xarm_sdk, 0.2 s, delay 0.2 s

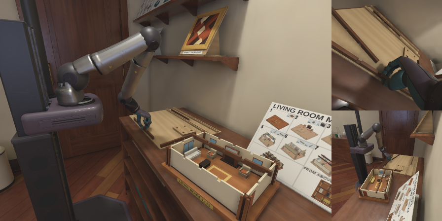R 405 123 29, 0 0 -100, 100 1 0, 9, tips 15 35 125, 24 59 125, 7 59 125, -10 40 66, -21 39 59. Base. Camera 71 -766 460, 46 83 -32, 88 -48 2
arm.set_servo_cartesian([405.3, 123.0, 28.5, 179.9, 0.2, 90.6])
arm.set_gripper_position(83)
arm.move_thumb(15.3, 34.8, 124.8)
arm.move_index(23.5, 59.4, 125.4)
arm.move_middle(6.6, 58.9, 125.3)
arm.move_ring(-10.1, 40.2, 65.8)
arm.move_little(-21.2, 38.9, 59.4)
base.move(0.0, 0.0, 0.0)

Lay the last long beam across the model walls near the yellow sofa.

arm.set_servo_cartesian([405.0, 122.9, 25.0, 179.9, 0.2, 90.6])
arm.set_gripper_position(0)
arm.move_thumb(15.6, 44.0, 122.4)
arm.move_index(23.4, 55.2, 124.4)
arm.move_middle(5.7, 54.7, 124.0)
arm.move_ring(-10.1, 40.3, 65.5)
arm.move_little(-21.1, 39.4, 58.4)
base.move(0.0, -0.1, 0.0)
